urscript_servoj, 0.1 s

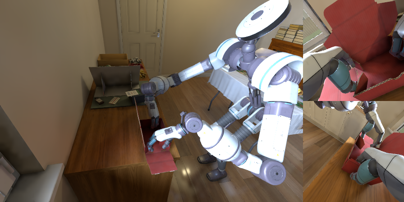R joints 77 26 -49 93 74 -79 -38, 715 14 24, -1 -2 -100, 6 100 -2, 4, tips 22 55 151, 30 79 153, 6 80 153. L joints 49 35 -18 117 23 -76 31, 743 232 55, 19 -8 -98, -98 1 -19, 54, tips 20 -21 153, 29 -96 155, 6 -95 154. Torso joints 401. Base. Camera 926 737 726, -21 -80 -56, -97 23 4
servoj([1.3484, 0.4486, -0.8542, 1.6295, 1.2897, -1.3791, -0.6633]) # right
rq_move(247) # right
set_thumb([0.022, 0.055, 0.151]) # right
set_index([0.030, 0.079, 0.153]) # right
set_middle([0.006, 0.080, 0.153]) # right
servoj([0.8614, 0.6046, -0.3175, 2.0478, 0.4020, -1.3231, 0.5491]) # left
rq_move(139) # left
set_thumb([0.020, -0.021, 0.153]) # left
set_index([0.029, -0.096, 0.155]) # left
set_middle([0.006, -0.095, 0.154]) # left
set_torso([0.401])
set_base([0.000, 0.000, 0.0000])

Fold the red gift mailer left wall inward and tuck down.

rq_move(255) # right
set_thumb([0.024, 0.077, 0.141]) # right
set_index([0.029, 0.065, 0.149]) # right
set_middle([0.006, 0.072, 0.151]) # right
servoj([0.8672, 0.5876, -0.3337, 2.0516, 0.3814, -1.3334, 0.5577]) # left
rq_move(123) # left
set_thumb([0.022, -0.015, 0.154]) # left
set_index([0.030, -0.101, 0.155]) # left
set_middle([0.006, -0.099, 0.154]) # left
